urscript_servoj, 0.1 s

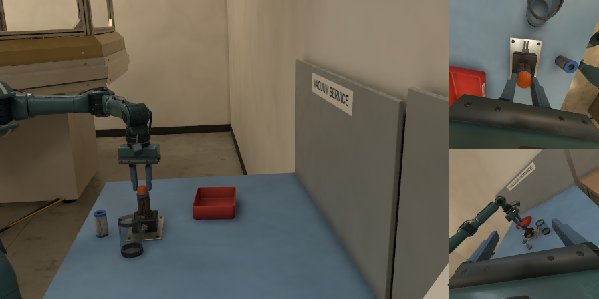R joints 11 17 -11 141 -124 61 11, 399 -40 283, 56 83 -8, 74 -54 -40, 110. L joints 86 55 -85 84 87 -91 147, 516 343 138, 0 0 -100, -88 -47 0, 29. Torso joints 398. Base. Camera 1398 -575 596, -52 81 -27, 84 54 -3
servoj([0.1909, 0.2901, -0.1956, 2.4673, -2.1692, 1.0725, 0.1854]) # right
rq_move(0) # right
servoj([1.4970, 0.9606, -1.4841, 1.4706, 1.5266, -1.5906, 2.5719]) # left
rq_move(188) # left
set_torso([0.398])
set_base([0.000, 0.000, 0.0000])

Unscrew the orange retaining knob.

servoj([0.1903, 0.2902, -0.1959, 2.4669, -2.1691, 1.0717, 0.1844]) # right
servoj([1.5083, 0.9605, -1.4992, 1.4697, 1.5333, -1.5856, 2.8684]) # left
rq_move(153) # left
